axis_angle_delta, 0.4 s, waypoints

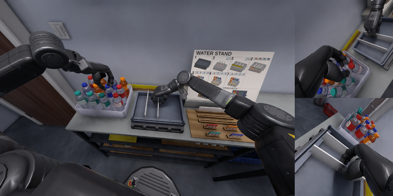R 495 101 97, -1 11 -99, -24 97 11, 13, tips 15 33 124, 23 61 125, 6 61 125, -10 40 61, -22 40 55. L 369 325 282, 0 0 -100, -98 21 0, 16, tips 15 -31 125, 24 -62 125, 6 -62 125, -10 -40 66, -21 -39 60. Base. Head 19 45. Camera 95 29 586, 63 23 -74, 32 -95 -2

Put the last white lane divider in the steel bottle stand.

right position: 0.1 -1.9 3.5; rotation: 0.04 0.02 -1.00 4.9; gripper: 1.4; thumb: 0.0 -0.1 0.1; index: 0.0 0.0 0.1; ring: 0.0 0.0 0.4; little: 0.0 0.0 0.3
left position: 0.0 0.0 0.0; rotation: 0.55 -0.83 -0.12 0.1; gripper: 1.6; thumb: 0.0 0.0 0.0; index: 0.0 0.0 0.1; middle: 0.0 0.0 0.0; ring: 0.0 0.0 0.0; little: 0.0 0.0 0.0
base: 0.0 0.0 0.0
